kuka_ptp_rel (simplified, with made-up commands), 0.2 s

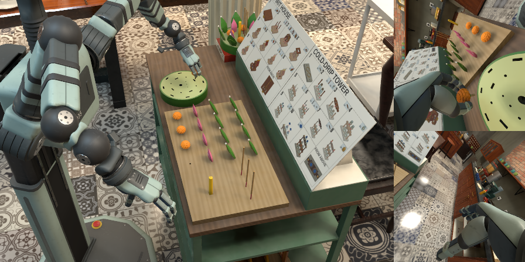R joints 155 -18 -61 118 -61 -15 -7, 443 -330 439, 0 0 -100, 100 0 0, 81, tips 13 -10 103, 18 89 104, 3 90 105, -11 90 102. L joints 146 69 -56 79 -50 -28 -109, 308 597 127, 25 22 -94, -67 74 0, 26, tips 13 -19 104, 20 -57 105, 5 -58 105, -8 -34 53. Torso joints 792. Base. Camera 695 -876 1214, -19 71 -68, 97 24 -2

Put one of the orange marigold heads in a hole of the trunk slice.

R: PTP_REL {A1 -0.07, A2 0.15, A3 -0.01, A4 -0.08, A5 0.01, A6 0.02, A7 -0.06}
L: PTP_REL {A1 -2.87, A2 6.22, A3 6.72, A4 -6.14, A5 4.59, A6 -2.04, A7 -1.29}
L: GRIP(22.1)
